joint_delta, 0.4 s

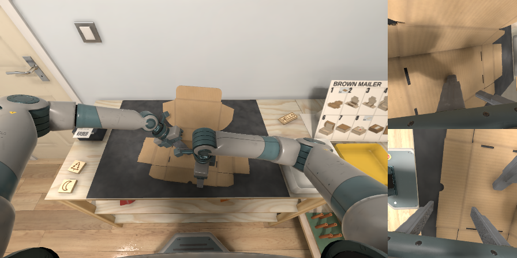R joints 49 22 -80 119 50 -102 8, 421 -39 37, 5 -1 -100, 99 -15 5, 92. L joints 73 31 -112 94 102 -31 41, 541 17 16, -7 -60 -80, -10 -79 60, 0. Torso joints 799. Base. Head -1 52. Camera 127 0 716, 62 -1 -78, -2 -100 0

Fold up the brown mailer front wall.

R489503496487486512503500 L494491492489489505507500 T499 B500500500
